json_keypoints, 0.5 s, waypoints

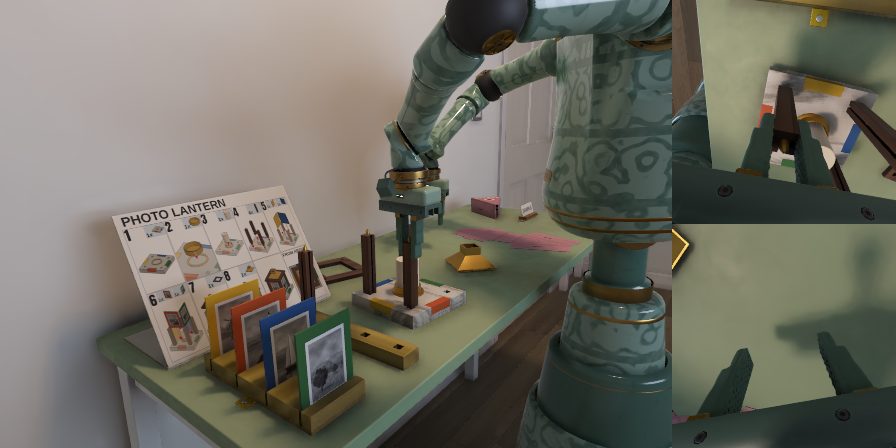R 400 -326 86, 1 1 -100, 97 -23 0, 62. L 413 179 146, 0 -1 -100, 81 -59 1, 19. Base. Camera 347 1007 394, 24 -94 -23, -97 -23 -5
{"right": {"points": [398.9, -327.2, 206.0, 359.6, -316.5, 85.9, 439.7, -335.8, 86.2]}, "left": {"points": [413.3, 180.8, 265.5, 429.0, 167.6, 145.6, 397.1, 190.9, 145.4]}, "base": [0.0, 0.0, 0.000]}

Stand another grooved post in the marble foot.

{"right": {"points": [399.8, -326.9, 206.0, 360.4, -316.2, 85.8, 440.5, -335.5, 86.1]}, "left": {"points": [412.2, 181.7, 247.8, 420.0, 174.7, 127.9, 403.8, 186.5, 127.8]}, "base": [0.0, -0.2, 0.000]}
